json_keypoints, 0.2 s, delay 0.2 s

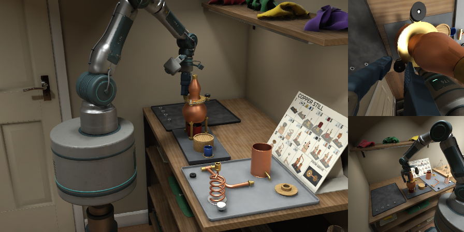R 462 221 229, -10 -13 -99, -50 -85 17, 34. Base. Camera -52 -1567 825, 23 90 -36, 97 -26 -2
{"arm": {"points": [473.3, 237.3, 346.9, 475.3, 244.1, 224.1, 448.1, 198.2, 233.0]}, "base": [0.0, 0.0, 0.000]}

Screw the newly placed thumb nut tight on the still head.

{"arm": {"points": [468.1, 240.9, 346.8, 466.0, 246.0, 223.9, 480.7, 194.8, 233.4]}, "base": [0.0, -0.2, 0.000]}
